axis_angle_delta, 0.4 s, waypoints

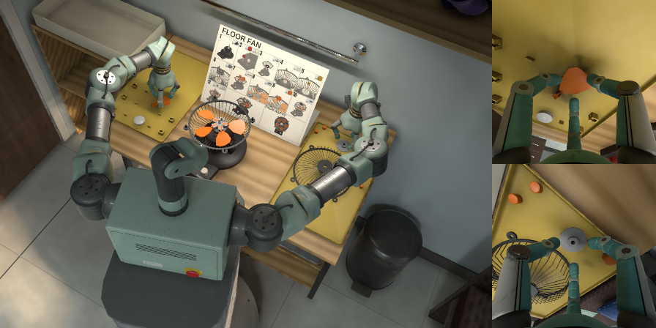R 585 -457 830, 0 0 -100, -17 -99 0, 50, tips 0 -33 147, 29 16 146, -28 16 147. L 643 239 808, -3 8 -100, 62 -78 -8, 46, tips 0 31 146, 27 -15 146, -27 -15 147. Base. Camera -461 -213 2167, 54 6 -84, 18 -98 5

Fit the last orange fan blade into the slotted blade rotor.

right position: 0.0 0.0 0.0; gripper: 5.0; thumb: 0.0 -0.1 0.0; index: 0.0 0.0 0.0; middle: -0.1 0.0 0.0
left position: 0.0 0.0 -0.8; rotation: -0.02 0.05 -1.00 0.2; gripper: 4.6; thumb: 0.0 0.0 0.0; index: 0.0 0.0 0.0; middle: 0.0 0.0 0.0
